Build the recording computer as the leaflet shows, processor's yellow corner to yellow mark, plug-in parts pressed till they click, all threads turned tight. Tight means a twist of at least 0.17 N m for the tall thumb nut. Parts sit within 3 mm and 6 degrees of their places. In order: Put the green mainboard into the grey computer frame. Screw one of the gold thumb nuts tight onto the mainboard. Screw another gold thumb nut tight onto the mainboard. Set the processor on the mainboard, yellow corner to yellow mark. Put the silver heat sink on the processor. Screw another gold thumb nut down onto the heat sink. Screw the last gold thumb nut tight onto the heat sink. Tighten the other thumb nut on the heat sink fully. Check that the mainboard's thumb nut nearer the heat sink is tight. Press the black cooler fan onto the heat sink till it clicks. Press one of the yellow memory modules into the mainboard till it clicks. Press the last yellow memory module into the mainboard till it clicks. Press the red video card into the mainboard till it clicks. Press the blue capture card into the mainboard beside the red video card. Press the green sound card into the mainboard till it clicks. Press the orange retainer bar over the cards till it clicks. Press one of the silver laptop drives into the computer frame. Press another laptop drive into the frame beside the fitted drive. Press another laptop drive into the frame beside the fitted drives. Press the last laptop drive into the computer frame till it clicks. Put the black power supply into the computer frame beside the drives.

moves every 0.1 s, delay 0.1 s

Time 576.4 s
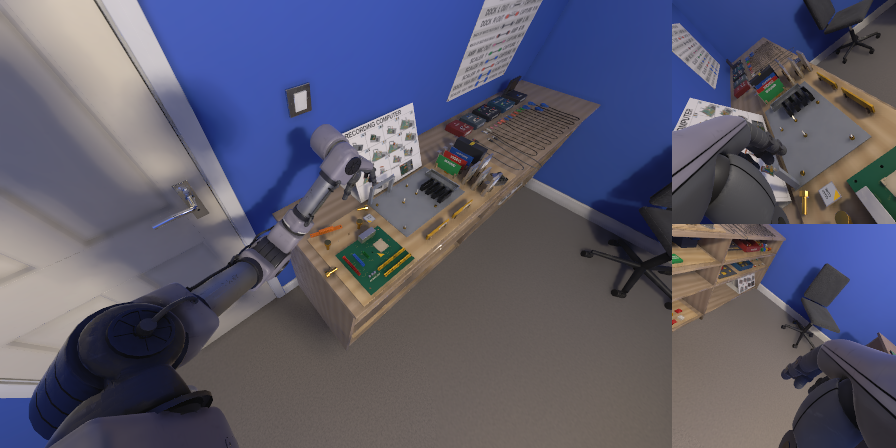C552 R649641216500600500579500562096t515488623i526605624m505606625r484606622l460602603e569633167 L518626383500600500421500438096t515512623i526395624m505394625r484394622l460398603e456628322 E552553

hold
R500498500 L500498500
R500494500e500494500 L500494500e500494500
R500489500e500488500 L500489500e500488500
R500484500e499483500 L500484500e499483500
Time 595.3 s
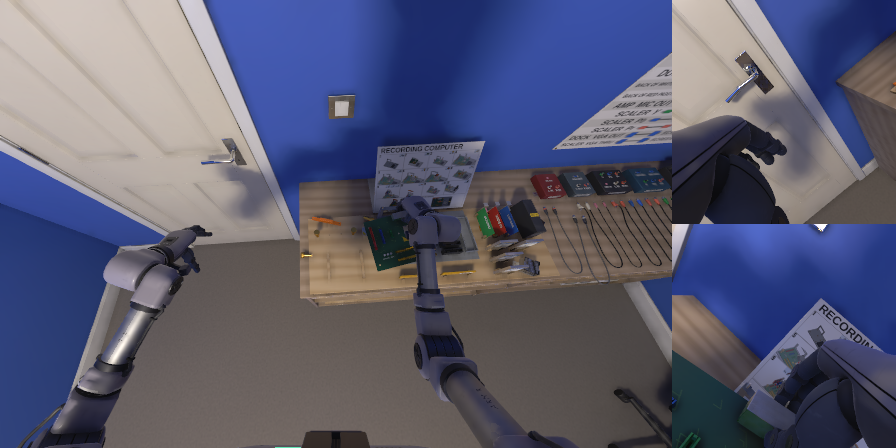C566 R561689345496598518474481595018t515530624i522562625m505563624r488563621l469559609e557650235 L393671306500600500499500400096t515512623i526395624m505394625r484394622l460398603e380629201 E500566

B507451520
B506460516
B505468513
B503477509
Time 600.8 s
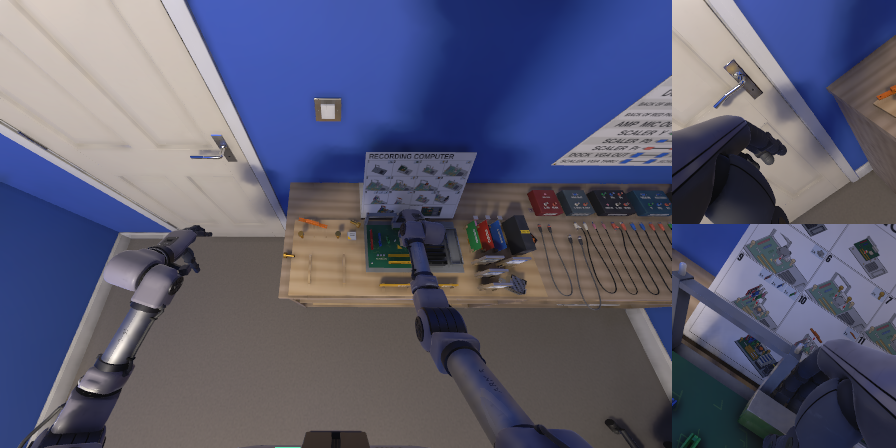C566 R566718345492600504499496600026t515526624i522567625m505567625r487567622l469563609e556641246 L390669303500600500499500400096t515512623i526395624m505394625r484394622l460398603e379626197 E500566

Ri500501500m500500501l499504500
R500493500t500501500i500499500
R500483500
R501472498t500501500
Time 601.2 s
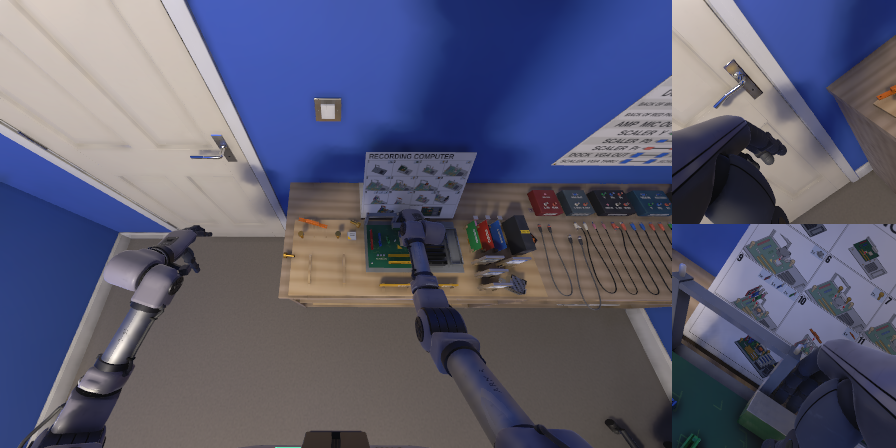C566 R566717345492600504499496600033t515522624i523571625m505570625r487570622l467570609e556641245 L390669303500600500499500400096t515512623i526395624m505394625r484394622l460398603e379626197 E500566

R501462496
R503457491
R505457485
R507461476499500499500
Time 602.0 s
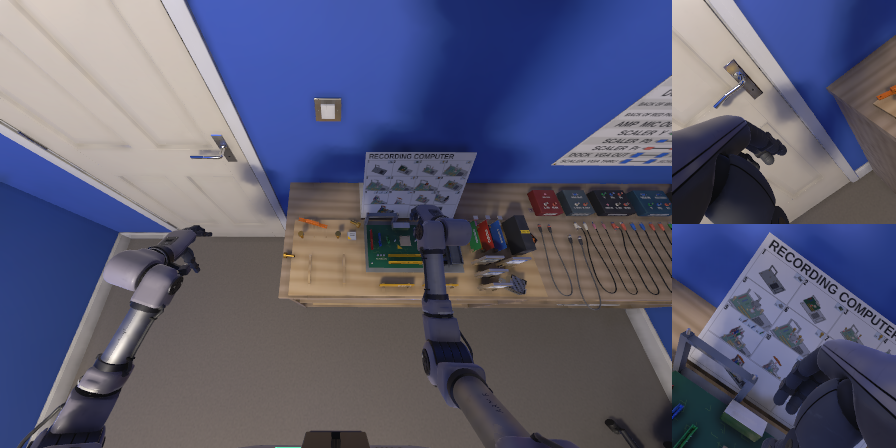C566 R570688334494600504499496600031t515523624i523570625m505570626r487570622l467570609e560648227 L390668303500600500499500400096t515512623i526395624m505394625r484394622l460398603e379626197 E500566

R512470459
R512470460498500499500
R512471460498499498500
R511477464498500498500
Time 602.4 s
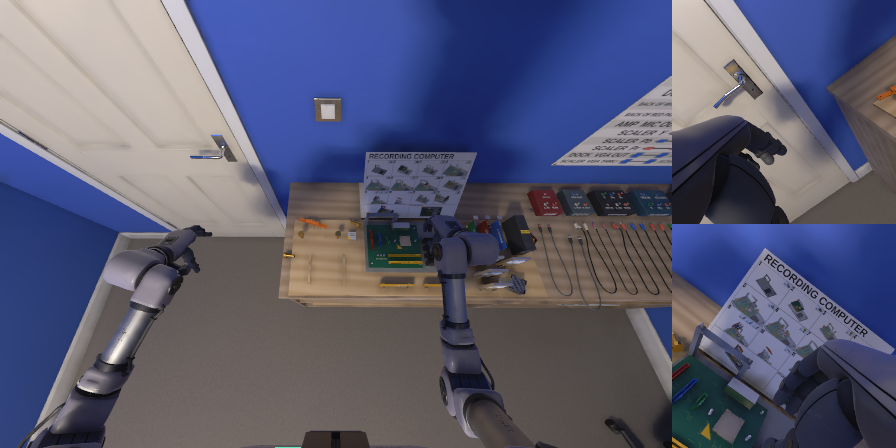C566 R575673314497600502499498600031t515523624i523570625m505570626r487570622l467570609e569650213 L390668303500600500499500400096t515512623i526395624m505394625r484394622l460398603e379626197 E500566

R509485470
R506497481499500499500
R503506491
R500508498
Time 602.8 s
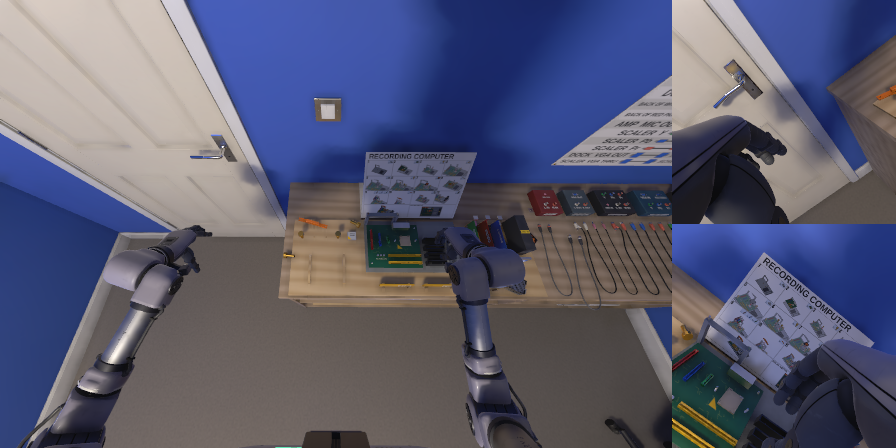C566 R579666302500600501499499600031t515523624i523570625m505570626r487570622l467570609e579648202 L390669303500600500499500400096t515512623i526395624m505394625r484394622l460398603e379626197 E500566

hold
hold
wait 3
Lm500504500
Lm500524497r501516501l501505502
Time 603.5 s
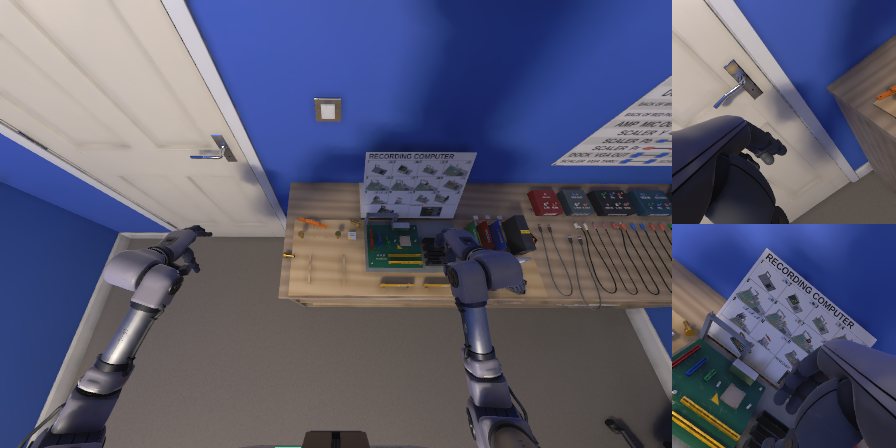C566 R579668301500600500499500600031t515523624i523570625m505570626r487570622l467570609e579648201 L390668303500600500499500400096t515512623i526395624m505394625r484394622l460398603e379626197 E500566

Lm500550480r504544492l506528506
Li500501500m500554456r505561465l512557490
Lm500533457r503547448l511557461
Lm500512474l506531454
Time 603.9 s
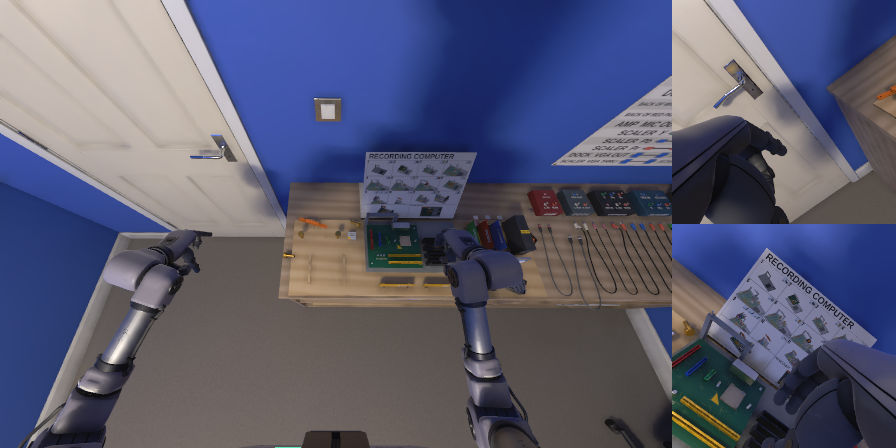C566 R579668301500600500499500600031t515523624i523570625m505570626r487570622l467570609e579648201 L390668303500600500499500400073t515512623i526396625m505451593r489451600l470445603e379626197 E500566

Lr500503481l501507471
Lm500501495r500501494l499499489
Lt500499500i500504501r500499495l500500495
L505505502500500498500t500496501i499509501
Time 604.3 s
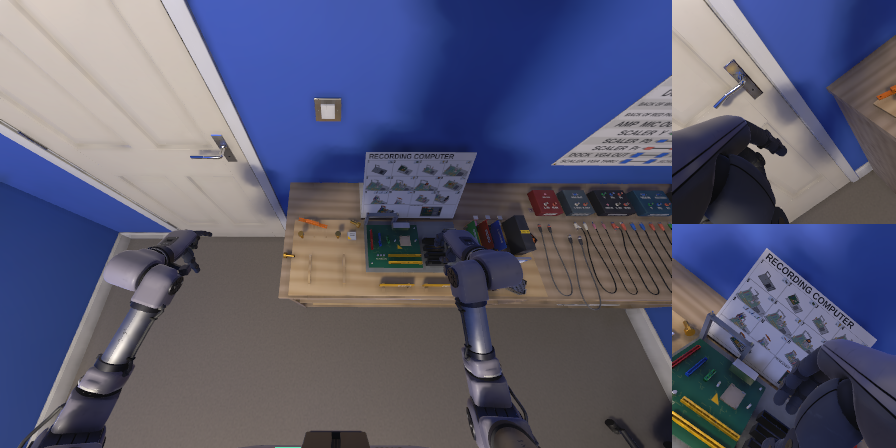C566 R579668301500600500499500600031t515523624i523570625m505570626r487570622l467570609e579648201 L390668303500600500499500400071t515512623i526396624m505456576r489461569l473463562e379626197 E500566

L512511504499499495500t500493501i499511501r500499498
L522519506498499491500t500491501i499511500
L530525508498499487500t500489501i499510500
L535530510498498485500t500489500i499510500
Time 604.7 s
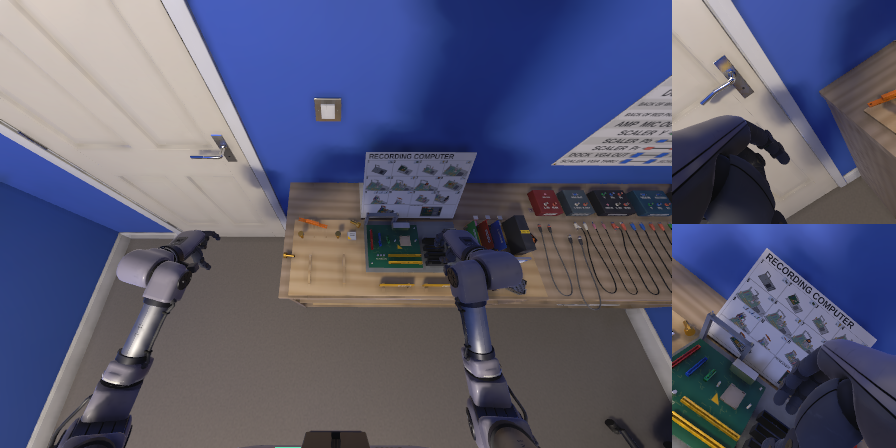C566 R579668301500600500499500600031t515523624i523570625m505570626r487570622l467570609e579648201 L397674304510600498500498400055t515503624i524409626m505456574r489460566l473463559e385632199 E500566

L537533511497498484500t500489500i499510500
L537533511497498484500t500489500i499511500
L538534511497498483500t500489500i499511500
L538533510498498484500t500490500i500505500
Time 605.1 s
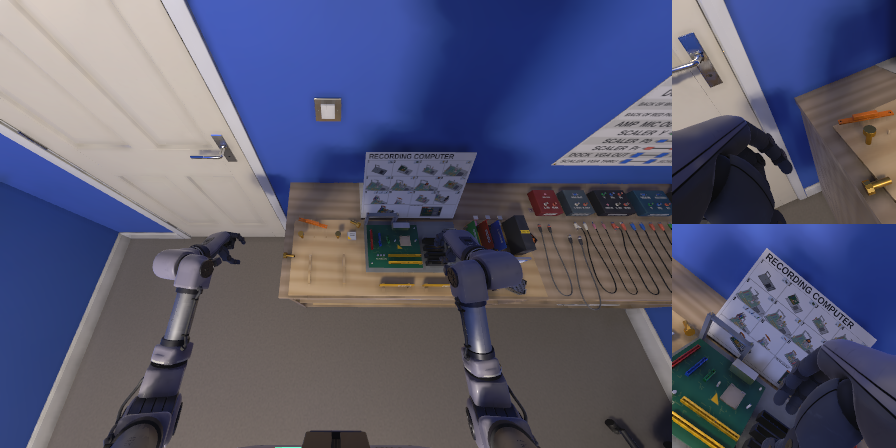C566 R579668301500600500499500600031t515523624i523570625m505570626r487570622l467570609e579648201 L414688309533594495502494400035t515490625i523423626m505456574r489460566l473463559e402643205 E500566

L538534511498498484500t500491500i500504500
L537534511497498484500t500502500i500503500
L537534511497498484500t501489498i499517496m500500498r500500498l500500499
L534533509498498486500t500499500i500501500m500501500r500500501l500499500
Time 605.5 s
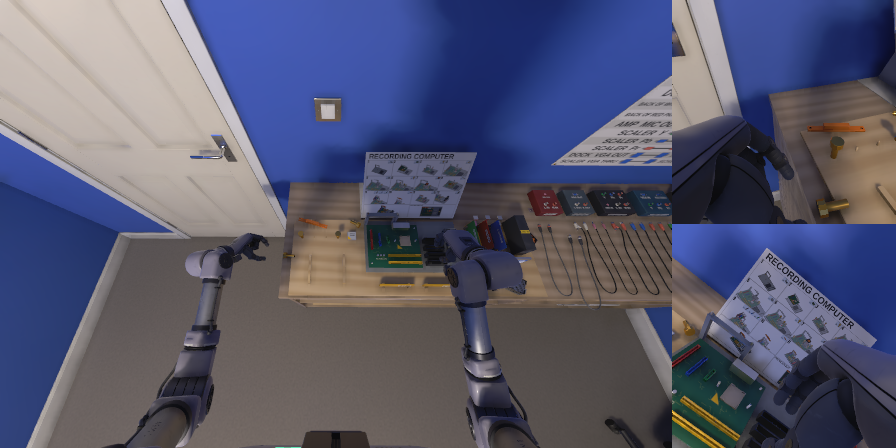C566 R579668301500600500499500600031t515523624i523570625m505570626r487570622l467570609e579648201 L431702313555583492502489401025t515483625i523429626m505456574r489460566l473463559e415648212 E500566

L529532507498498488500i500498501r500500501
L517526505499499492500t499501501i501492502m500500501r500500501l500500501
L507519503
L501511501
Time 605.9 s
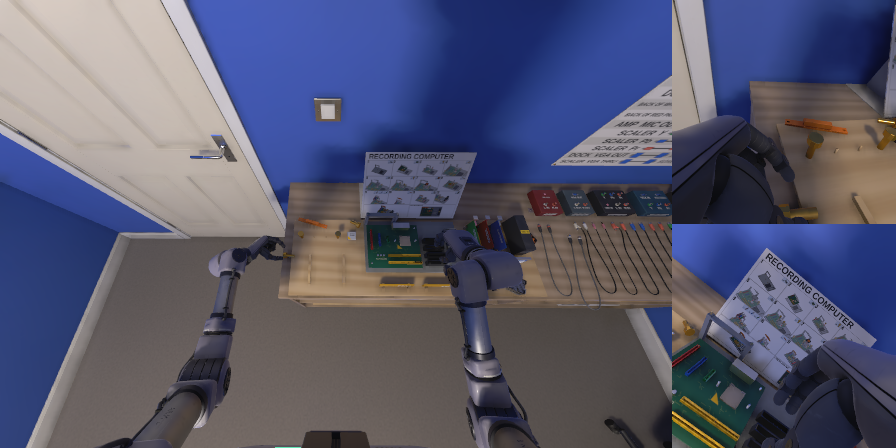C566 R579668301500600500499500600031t515523624i523570625m505570626r487570622l467570609e579648201 L441714316567574491502486401021t515479625i523430626m505457574r489460566l473462560e423649220 E500566

hold
hold
hold
L500500499
hold
